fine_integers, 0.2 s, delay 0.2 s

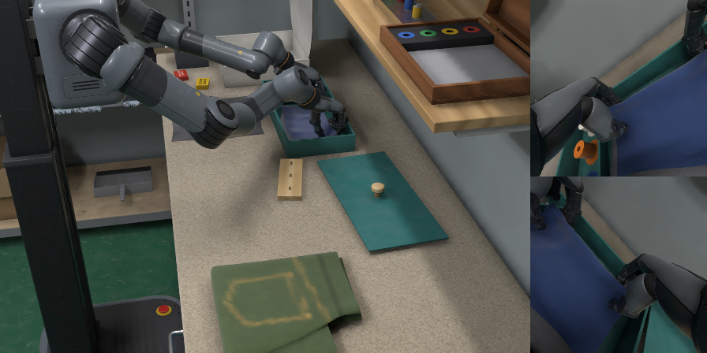R 651 78 834, 9 3 -100, 95 29 9, 26, tips 17 26 124, 25 69 125, 6 69 125, -13 40 65. L 646 268 836, 9 1 -100, -99 -7 -9, 25, tips 17 -27 123, 25 -68 124, 6 -69 124, -13 -41 63. Base. Camera 152 -1648 1805, 15 84 -53, 98 -20 -3
65077,7770,83424,18419,24739,1169,2586,1670,2638,12355,2549,6870,12486,560,6878,12461,-1316,4033,6451,64649,26796,83629,-22435,20955,-877,2548,1726,-2659,12303,2547,-6835,12431,560,-6879,12430,-1326,-4123,6350,0,0,0

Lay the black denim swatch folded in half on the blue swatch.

65156,7812,84082,18417,24743,1174,3025,1672,2342,12344,2532,6980,12459,560,7015,12470,-1333,3977,6632,64732,26725,84241,-22432,20953,-877,3014,1677,-2313,12345,2559,-6965,12426,560,-6994,12499,-1327,-3986,6659,2,-1,0
